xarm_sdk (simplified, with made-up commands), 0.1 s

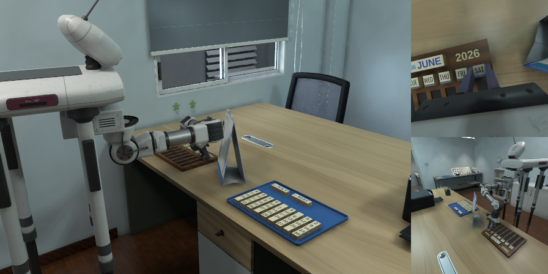R 715 394 785, 45 12 -88, 25 -97 0, 25. Base. Camera 64 -1351 1558, 33 88 -34, 93 -36 -3
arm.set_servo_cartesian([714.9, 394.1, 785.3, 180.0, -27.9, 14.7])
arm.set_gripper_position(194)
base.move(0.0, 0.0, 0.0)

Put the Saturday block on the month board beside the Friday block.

arm.set_servo_cartesian([714.9, 394.1, 784.3, 179.9, -27.8, 14.7])
arm.set_gripper_position(271)
base.move(0.0, 0.1, 0.0)
